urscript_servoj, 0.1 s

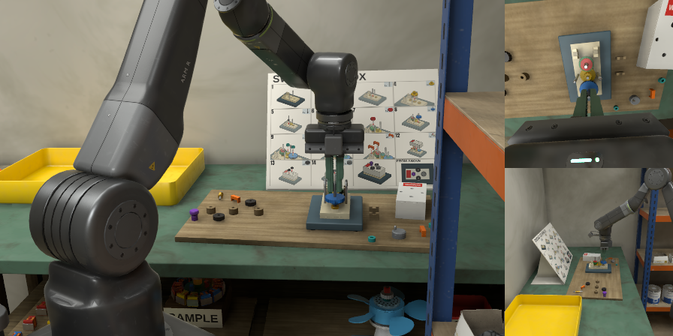R joints -5 43 80 1 56 -25, 604 -18 92, 3 2 -100, 48 -88 0, 5. Torso joints 440. Base. Camera -322 -582 467, 73 61 -30, 63 -77 -4
servoj([-0.0823, 0.7425, 1.3899, 0.0164, 0.9728, -0.4286])
rq_move(243)
set_torso([0.440])
set_base([0.000, 0.000, 0.0000])

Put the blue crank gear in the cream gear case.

servoj([-0.0886, 0.7646, 1.3656, 0.0026, 1.0076, -0.4179])
rq_move(255)
